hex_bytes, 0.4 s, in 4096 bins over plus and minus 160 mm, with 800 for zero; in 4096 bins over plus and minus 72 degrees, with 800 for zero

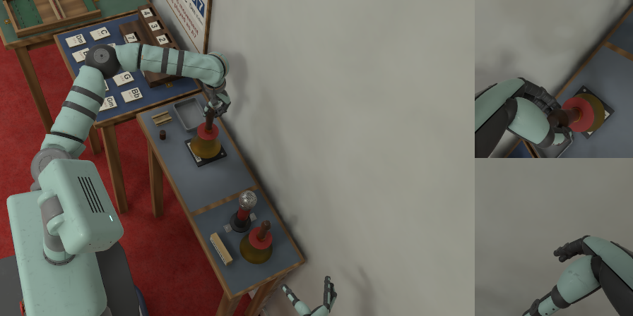R 284 1045 306, -15 31 94, 98 -6 17, 81, tips 13 -10 103, 18 89 104, 3 90 105. L 67 1210 873, -42 89 -18, -81 -45 -37, 26, tips 14 -20 104, 18 -59 105, 3 -59 105. Base. Camera 1416, 11 85 51, 99 -12 0

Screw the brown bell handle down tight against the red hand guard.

8008008008008008000008008008008008008008008008008108068027F8569D12DC8800800800800800800800800800800800800
